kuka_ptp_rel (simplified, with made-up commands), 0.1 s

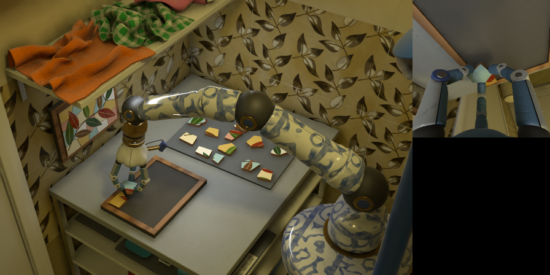R joints -17 52 -6 59 14 64 -111, 658 186 53, 7 16 -99, -50 86 10, 32, tips 0 -24 146, 21 12 146, -21 13 146. Torso joints 441. Base. Camera -162 1028 1206, 42 -63 -65, -84 -55 -1

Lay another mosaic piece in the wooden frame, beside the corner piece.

PTP_REL {A1 0.30, A2 -0.04, A3 0.40, A4 0.67, A5 0.19, A6 -0.71, A7 -0.84}
GRIP(16.9)
